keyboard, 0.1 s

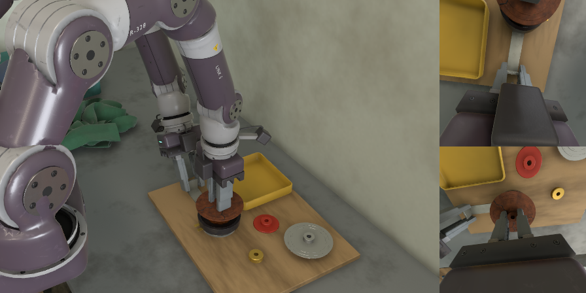R 7 703 787, 1 100 1, 54 0 -84, 21. L -53 751 894, 22 88 -41, -87 -1 -49, 26. Base. Camera 786, 1 59 81, 100 -1 0

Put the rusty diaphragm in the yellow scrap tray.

R> d4 r7 w8 x21 L> x25
